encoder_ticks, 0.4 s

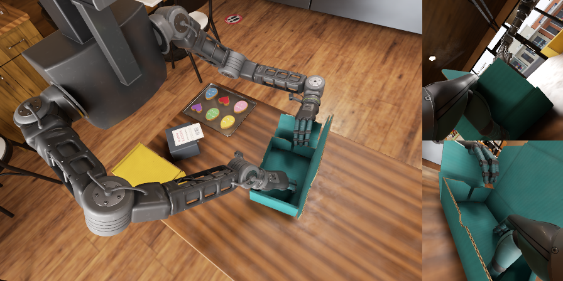R joints 86 12 -115 81 63 -32 43, 563 91 17, 1 1 -100, 69 73 2, 96, tips 15 -12 123, 21 104 125, 3 104 126, -13 107 121. L joints 15 32 -1 76 115 -78 -97, 553 273 79, 35 -67 -66, -7 68 -73, 75, tips 19 4 124, 21 -86 126, 4 -86 125, -13 -87 122. Torso joints 325. Base. Camera 698 -240 839, -44 36 -82, 77 63 -14
3027,2182,741,2968,2762,1689,2532,96,15,-12,123,21,104,125,3,104,126,-13,107,121,2222,2412,2036,2914,3361,1160,946,75,19,4,124,21,-86,126,4,-86,125,-13,-87,122,325,0,0,2048

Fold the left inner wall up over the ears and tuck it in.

3025,2174,727,2957,2815,1673,2494,96,15,-12,123,21,106,125,5,104,128,-13,106,121,2209,2407,2020,2939,3361,1191,923,60,12,-16,124,22,-87,126,4,-86,126,-13,-87,122,323,0,0,2048
